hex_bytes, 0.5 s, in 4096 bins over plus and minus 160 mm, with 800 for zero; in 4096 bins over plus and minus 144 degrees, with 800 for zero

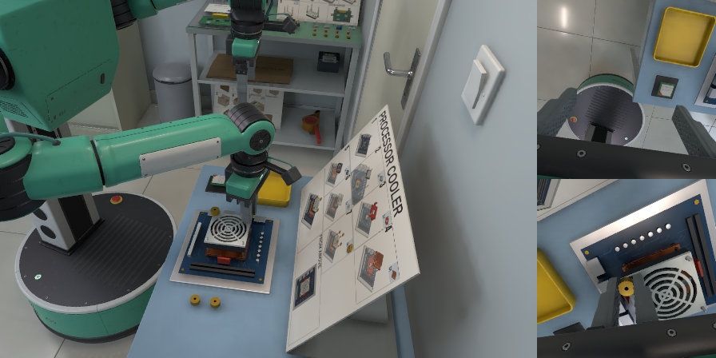R -16 595 577, 1 100 -1, -36 0 -93, 16. L -33 450 853, -1 100 0, -12 0 -99, 110. Camera 675, 3 66 76, 100 -4 0

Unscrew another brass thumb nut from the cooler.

80B8087FF7FE806693EB6800800800800800800000
